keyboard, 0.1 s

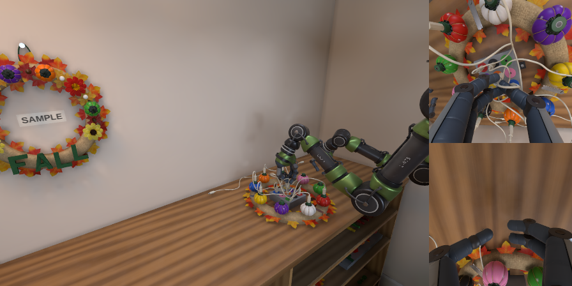R 578 565 1137, -2 100 3, 59 4 -81, 22, tips 0 -20 129, 12 19 131, -12 19 131. L 324 496 933, 19 97 14, -97 21 -14, 0, tips 0 4 144, 12 -10 148, -12 0 144. Base. Camera 630, -1 31 95, 100 3 0

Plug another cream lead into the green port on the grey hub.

R> x1 L> d1 r4 w3
